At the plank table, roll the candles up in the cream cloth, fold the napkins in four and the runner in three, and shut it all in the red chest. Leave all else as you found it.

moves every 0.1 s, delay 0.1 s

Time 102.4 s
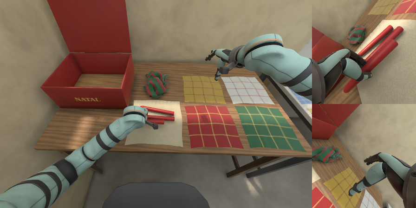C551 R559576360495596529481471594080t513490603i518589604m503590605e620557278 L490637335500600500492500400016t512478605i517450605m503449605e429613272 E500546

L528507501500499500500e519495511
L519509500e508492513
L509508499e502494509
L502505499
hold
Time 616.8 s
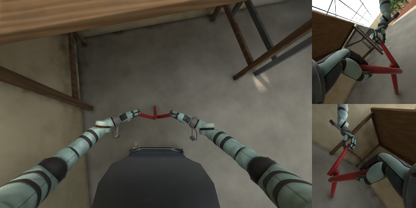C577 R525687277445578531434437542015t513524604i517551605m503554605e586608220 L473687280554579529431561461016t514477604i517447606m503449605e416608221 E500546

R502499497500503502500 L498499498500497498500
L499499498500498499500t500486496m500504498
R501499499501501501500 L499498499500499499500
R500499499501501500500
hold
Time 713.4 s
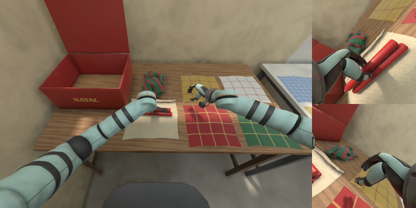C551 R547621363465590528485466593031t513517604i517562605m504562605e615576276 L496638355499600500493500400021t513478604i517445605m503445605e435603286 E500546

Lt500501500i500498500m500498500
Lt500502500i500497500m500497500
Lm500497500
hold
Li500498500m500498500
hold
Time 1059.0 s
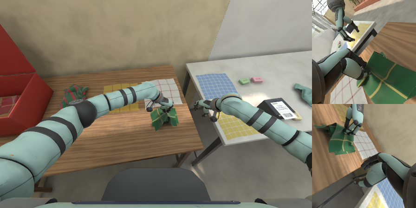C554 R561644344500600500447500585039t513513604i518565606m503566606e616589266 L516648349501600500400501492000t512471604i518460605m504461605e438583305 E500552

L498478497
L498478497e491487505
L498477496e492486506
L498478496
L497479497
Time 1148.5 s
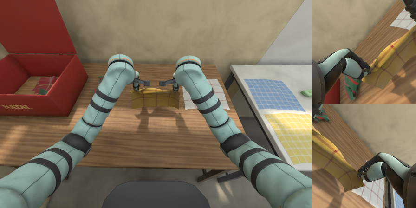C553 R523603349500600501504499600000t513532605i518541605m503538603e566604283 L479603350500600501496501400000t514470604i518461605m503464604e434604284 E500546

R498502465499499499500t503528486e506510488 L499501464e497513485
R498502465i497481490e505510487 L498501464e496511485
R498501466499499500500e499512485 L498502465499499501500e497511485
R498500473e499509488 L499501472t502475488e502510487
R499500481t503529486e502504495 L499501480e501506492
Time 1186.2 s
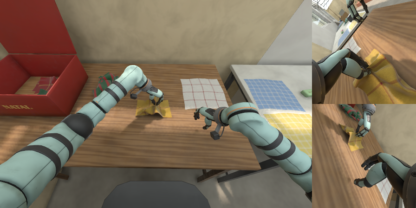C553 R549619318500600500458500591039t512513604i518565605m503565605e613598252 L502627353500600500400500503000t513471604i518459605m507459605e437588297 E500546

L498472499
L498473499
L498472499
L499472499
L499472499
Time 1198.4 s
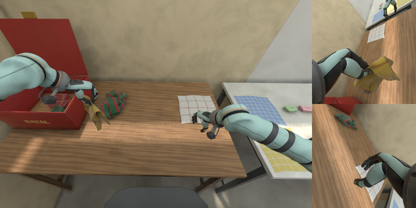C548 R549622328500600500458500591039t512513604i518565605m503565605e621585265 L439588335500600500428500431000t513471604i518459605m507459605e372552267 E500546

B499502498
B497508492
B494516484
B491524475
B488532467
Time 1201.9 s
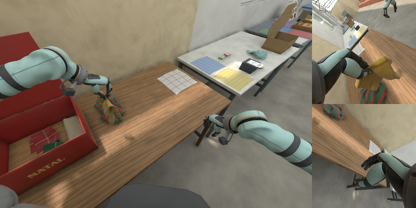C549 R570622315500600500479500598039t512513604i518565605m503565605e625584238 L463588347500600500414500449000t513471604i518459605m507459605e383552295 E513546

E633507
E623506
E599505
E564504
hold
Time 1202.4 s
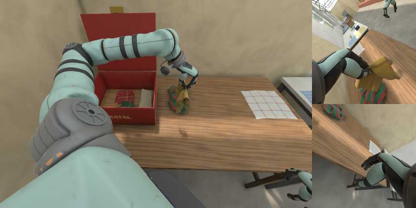C550 R607621256500600500543500590039t512513604i518565605m503565605e604584161 L541587346500600500401500511000t513471604i518459605m507459605e446552353 E550548

hold
hold
hold
hold
hold
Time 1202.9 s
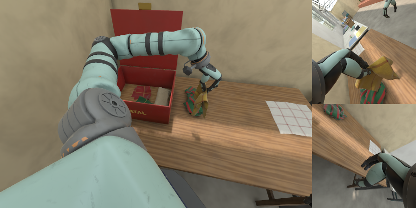C550 R608621248500600500549500587039t512513604i518565605m503565605e599584154 L550587342500600500402500518000t513471604i518459605m507459605e455552357 E554549

hold
hold
hold
hold
hold
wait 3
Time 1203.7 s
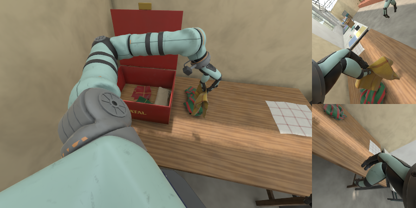C550 R608621248500600500549500587039t512513604i518565605m503565605e599584154 L550587342500600500402500518000t513471604i518459605m507459605e455552357 E554549

hold
hold
hold
hold
hold
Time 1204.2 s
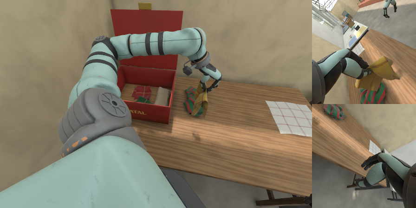C550 R608621248500600500549500587039t512513604i518565605m503565605e599584154 L550587342500600500402500518000t513471604i518459605m507459605e455552357 E554549

hold
hold
hold
hold
hold
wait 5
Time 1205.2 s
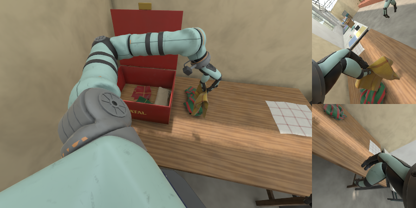C550 R608621248500600500549500587039t512513604i518565605m503565605e599584154 L550587342500600500402500518000t513471604i518459605m507459605e455552357 E554549

hold
hold
hold
hold
hold
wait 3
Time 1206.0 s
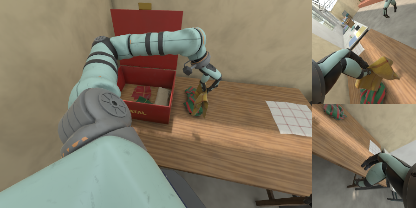C550 R608621248500600500549500587039t512513604i518565605m503565605e599584154 L550587342500600500402500518000t513471604i518459605m507459605e455552357 E554549

hold
hold
hold
hold
hold
hold
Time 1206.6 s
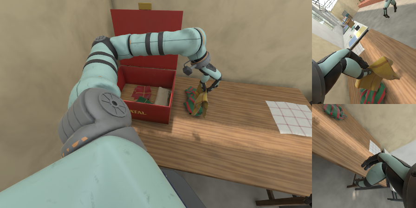C550 R608621248500600500549500587039t512513604i518565605m503565605e599584154 L550587342500600500402500518000t513471604i518459605m507459605e455552357 E554549

hold
hold
hold
hold
hold
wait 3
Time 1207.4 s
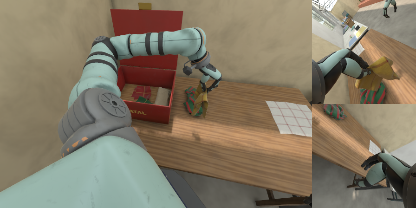C550 R608621248500600500549500587039t512513604i518565605m503565605e599584154 L550587342500600500402500518000t513471604i518459605m507459605e455552357 E554549

hold
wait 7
L498498501
L491498508501500501500
L483499517501500503500
L477499525502500504500
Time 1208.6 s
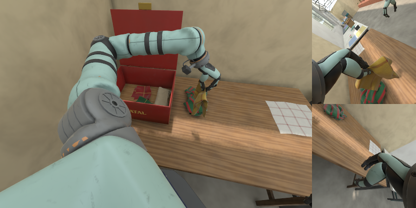C550 R608621248500600500549500587039t512513604i518565605m503565605e599584154 L547587345499600501402499518000t513471604i518459605m507459605e452550356 E554549

L473498531502500504500
L471498532502499505500
L471498532503499505500
L471498532503500505500
L472498532502500505500
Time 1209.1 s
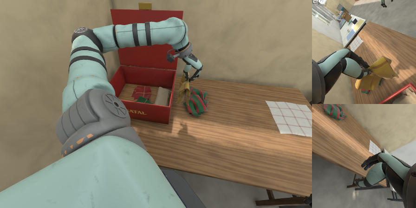C550 R608621248500600500549500587039t512513604i518565605m503565605e599584154 L532587363491599505402490518000t513471604i518459605m507459605e442541353 E554549

L472498531502500505500
L471498532503500505500
L471498532503499505500
L471498531503499505500
L471498531503500506500
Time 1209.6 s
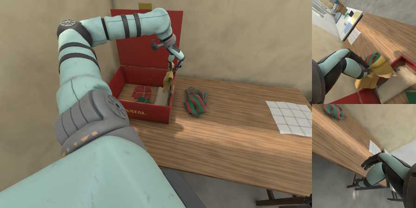C550 R608621248500600500549500587039t512513604i518565605m503565605e599584154 L516587382482598509403481516000t513471604i518459605m507459605e438537350 E554549

L471499531503500506500
L471501530503499505500
L470504529503499505500
L468507526503499505500
L467510524503500505500
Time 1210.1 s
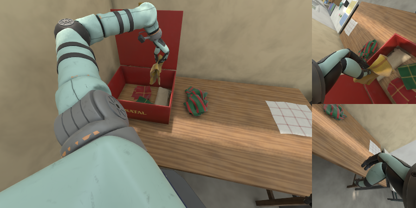C550 R608621248500600500549500587039t512513604i518565605m503565605e599584154 L499588400473595513405471515000t513471604i518459605m507458605e437537350 E554549

L467513522503499505500
L466515521504499504500
L466515520504499504500
L466515520503499504500
L466515520503499504500
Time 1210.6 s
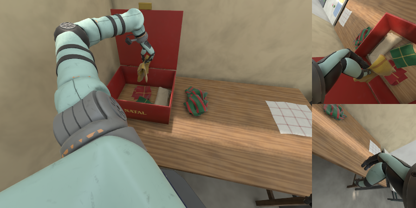C550 R609621248500600500549500587039t512513604i518565605m503565605e599584154 L481597413466592517407464512000t513470604i518459605m507458605e436541350 E554549

L467516519504500505500
L467518516503500504500
L466521512502499503500
L466524507
L468527502
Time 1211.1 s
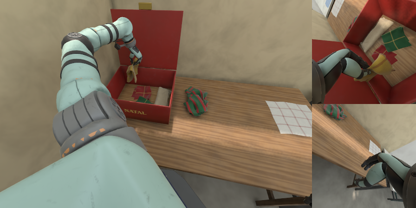C550 R609621248500600500549500587039t512513604i518565605m503565605e599584154 L461608423461590521410458509000t513470604i518459605m507458605e436549350 E554549

L470530499501500501500
L473530498
L481525497
L490518497
L496508498
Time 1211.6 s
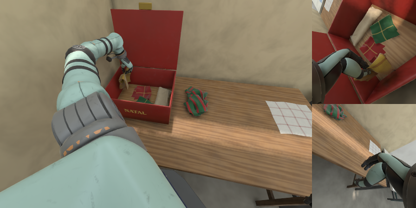C550 R609621248500600500549500587039t512513604i518565605m503565605e599584154 L448624423460589521410458509000t513470604i518459605m507458605e435557349 E554549

hold
hold
hold
hold
hold
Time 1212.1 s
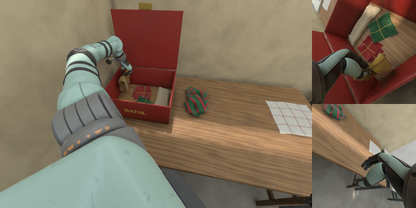C550 R609621248500600500549500587039t512513604i518565605m503565605e599584154 L447626423460589521410457509000t513470604i518459605m507458605e435557349 E554549

L501497498
hold
hold
hold
hold
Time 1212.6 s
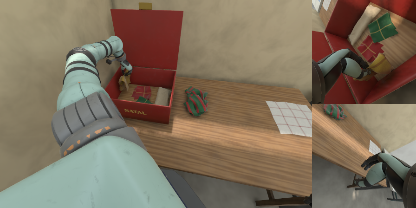C550 R609621248500600500549500587039t512513604i518565605m503565605e599584154 L447625423460589521410457509000t513470604i518459605m507458605e435557349 E554549

hold
hold
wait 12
L500503498
L501508498
L503511498501500500500
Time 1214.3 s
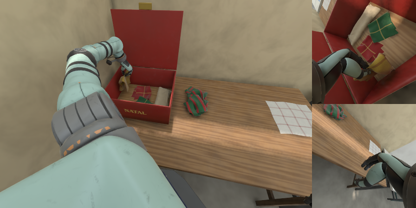C550 R609621248500600500549500587039t512513604i518565605m503565605e599584154 L448628423460589521410457509000t513470604i518459605m507458605e435559349 E554549

L504513497
L506512497
L509510496500500499500
L512508496
L514506496500500499500
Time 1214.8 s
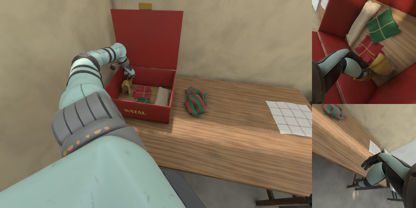C550 R609621248500600500549500587039t512513604i518565605m503565605e599584154 L452635422461589521410458508000t513470604i518459605m507458605e437563349 E554549

L515505496
L515505496500500499500
L514505496500501498500
L514505496
L514505496500500498500e504501501
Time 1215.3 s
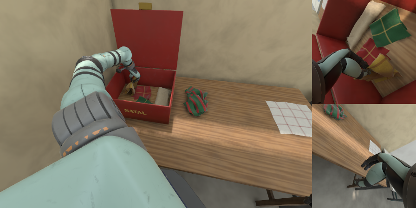C550 R609621248500600500549500587039t512513604i518565605m503565605e599584154 L460639420463590522409460509000t513470604i518459605m507458605e439565350 E554549

L514506495
L514506495500500499500
L514507496500500499500
L513508496500500498500
L512509497
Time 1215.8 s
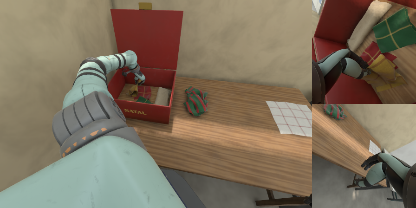C550 R609621248500600500549500587039t512513604i518565605m503565605e599584154 L468644418465591521408463509000t513470604i518459605m507458605e441568350 E554549

L512510497500501499500
L511509497500501499500
L510510496500500498500
L510510496
L510511497500500499500
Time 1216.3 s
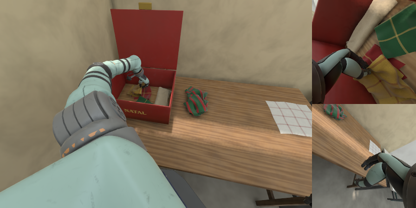C550 R608621248500600500549500587039t512513604i518565605m503565605e599584154 L475651417468592521407465510000t513471604i518459605m507458605e445573350 E554549

L510511497500501499500
L510511497
L510511497500500499500
L507507497
L506503497
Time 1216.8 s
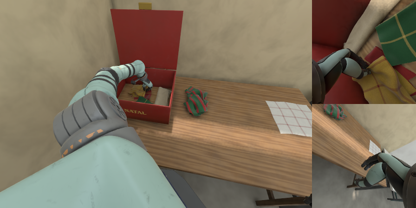C550 R608621248500600500549500587039t512513604i518565605m503565605e599584154 L480657416469593520406467511000t513471604i518459605m507458605e451578350 E554549

hold
hold
L500498499
hold
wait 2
L501498498500500498500t503475489i498514493m497508495
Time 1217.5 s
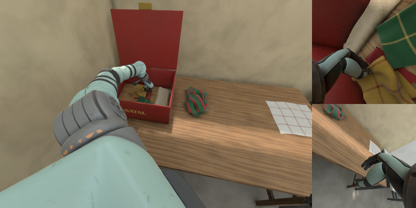C550 R608621248500600500549500587039t512513604i518565605m503565605e599584154 L481658416469593521406466511000t513471604i518459605m507458605e451578350 E554549

L502498498500501495500t501487495i499504498m497500499
L502498498499501495500t500501499i500488501m498491499
L503497499499501495500t500508500i500485501m500489500
L503497499500501495500t500510501i500483501m500486500
L503497498500501495500i500491499m499491500
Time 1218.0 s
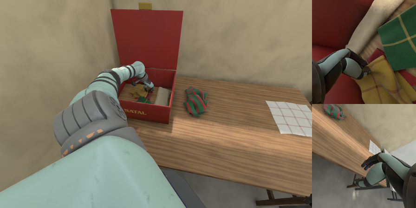C550 R608621248500600500549500587039t512513604i518565605m503565605e599584154 L483658416477595520404475512011t513473604i518448606m504450605e451580349 E554549

L503498498499501495500t500503500i500497499
L502498498499500494500m500499500
L503497498499500495500i500501500
L503496498499501495500
L503496498499501495500
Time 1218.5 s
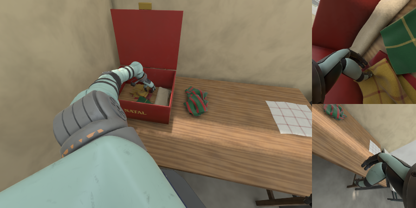C550 R608621248500600500549500587039t512513604i518565605m503565605e599584154 L485657415487597518402484514022t513478604i518443605m504443605e452581349 E554549

L503497498500501495500
L503497498500501495500
L503496498499501496500
L502489498
L501482497500500500500
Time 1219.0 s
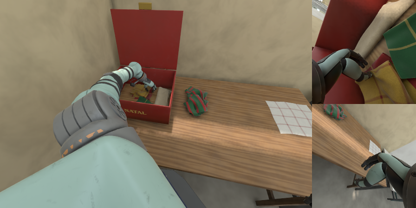C550 R608621248500600500549500587039t512513604i518565605m503565605e599584154 L487656415496598517402493516022t513478604i518443605m504443605e452582349 E554549

L499476496501499502500
L497472495501499503500
L493472495500500503500
L489473496500500504500e483476501
L487474497501499505500e484474501
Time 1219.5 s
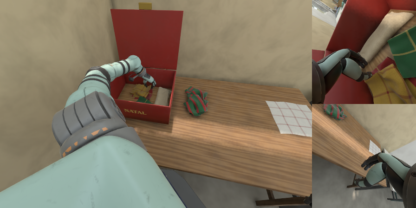C550 R609621248500600500549500587039t512513604i518565605m503565605e599584154 L485643413490598518402488515022t513478604i518443605m504443605e440571349 E554549

L487476497501499504500e486477500
L489480497500500503500
L493486497500500502500
L496492498500500501500
hold
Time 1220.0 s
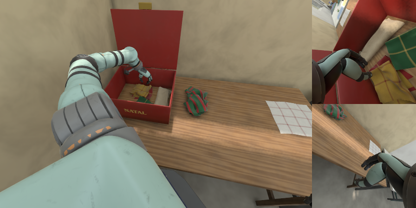C550 R609621248500600500549500587039t512513604i518565605m503565605e599584154 L479633413484597520403481514022t513478604i518443605m504443605e434562348 E554549

L500498499
hold
L499499499t500499500i500502500m500502500
L494502501501498501500t500497500i500504500m500505500
L489507504502497503500
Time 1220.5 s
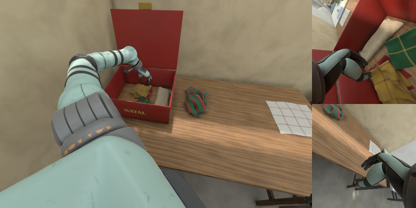C550 R608621248500600500549500587039t512513604i518565605m503565605e599584154 L478634413483597519403480512019t513477604i518445605m504445605e434562348 E554549

L485511506503497504500t500497500i500504500m500505500
L482513507503497504500t500497500i500504500m500505500
L481515507503497504500i500504500m500505500
L481515507504497504500t500497500i500504500m500503500
L481515507504497505500
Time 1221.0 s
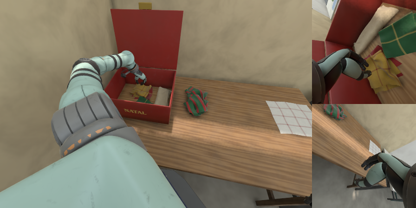C550 R609621248500600500549500587039t512513604i518565605m503565605e599584154 L468642418475594523404473506009t513473604i518451605m504452605e436567348 E554549

L482515507503496505500t500497500
L486518506t500497500
L490519505t500501500
L493516504501500500500t500496499i500504499m500502499
L496512502t500500501i500500501m499500500
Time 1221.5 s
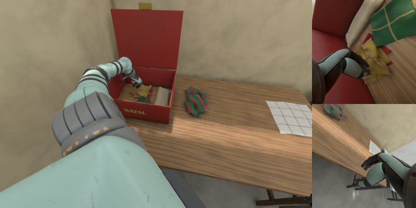C550 R609621248500600500549500587039t512513604i518565605m503565605e599584154 L461653422471592524405469502005t513471604i518453605m504453605e443576348 E554549

L498508499t500497500i500501500m500501500
L500506498t501491497i500505498m500503499
L501504495t500499500i500500499m501500500
L501502493i500498501m500499501
L501500492i500497501m500498501
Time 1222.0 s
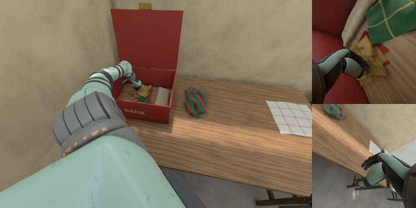C550 R608621248500600500549500587039t512513604i518565605m503565605e599584154 L460657420470592525405469502000t513467604i518454605m504454605e443578347 E554549

L503498491
L503497490
L502497490
L502497490
L502496491
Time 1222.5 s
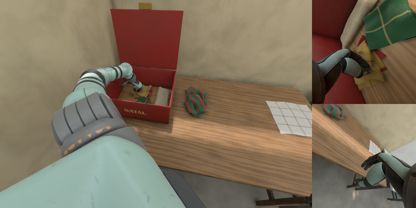C550 R609621248500600500549500587039t512513604i518565605m503565605e599584154 L462657416470592525405469501003t513468604i518453605m504453605e437575345 E554549

L503496491
L503496491
L502496491
L502494491
L501489493
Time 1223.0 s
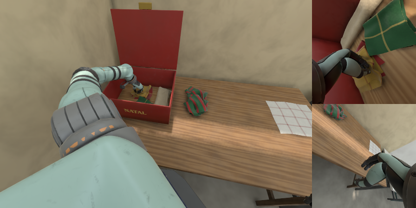C550 R609621248500600500549500587039t512513604i518565605m503565605e599584154 L463655411470592525405469501003t513468604i518453605m504453605e432572344 E554549

L501483496e495484503
L503478499499501499500
L506474499497502497500
L507473499495503496500
L509473500494504496500
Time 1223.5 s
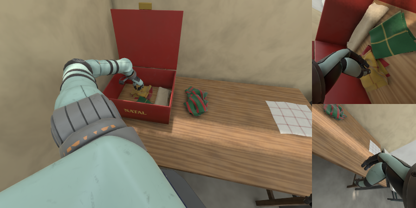C550 R609621248500600500549500587039t512513604i518565605m503565605e599584154 L466644411474594522404472505003t513468604i518453605m504453605e430564345 E554549

L510473501494504495500
L509475501495504495500
L507480500496503496500
L505485499497502498500
L502492499498501499500
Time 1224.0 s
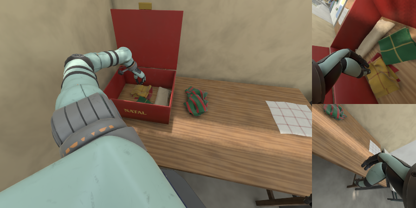C550 R609621248500600500549500587039t512513604i518565605m503565605e599584154 L471633411482597515403480514003t513468604i518453605m504453605e432561347 E554549

hold
hold
hold
hold
R503499503500501500500 L503484498499499501500t500503500i500497500m500497500
R506499507500502500500 L507470498497498502500t500509500i500491500m500491500
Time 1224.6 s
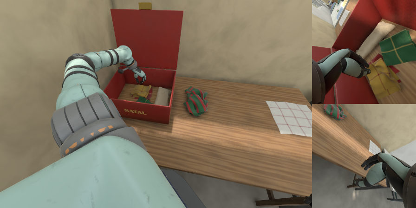C550 R609621249500600500550500587039t512513604i518565605m503565605e600584155 L472630411482597514403480514003t513469604i518453605m504452605e432559347 E554549

R509499510500502500500 L512460496495498503500t500514500i500486500m500488500
R511499512500503500500 L516455494494497504500t500516500i500484500m500487500
R511498513501503500500 L522458488495496502500i500489500m500489500
R511498513501503500500 L529466482496495500500
R511498513500503499500 L535478476497495498500e500479498
